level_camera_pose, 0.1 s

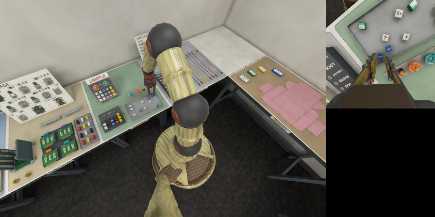R -99 837 580, 0 100 0, -100 0 -2, 26. Camera 885, 0 89 45, 100 0 0
R475709395500600500400500498026

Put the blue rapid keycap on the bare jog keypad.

R475710395500600500400500498026
